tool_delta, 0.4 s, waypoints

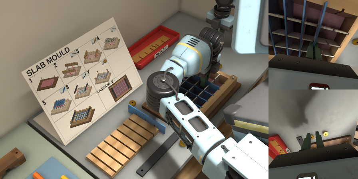R 338 873 1193, 1 100 -1, 74 -1 -68, 17. L 251 909 957, 0 100 0, 65 0 76, 3. Base. Camera 971, -2 70 71, 100 2 0

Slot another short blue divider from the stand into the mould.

R500499500501500500500 L500500516500498500497 B500500500
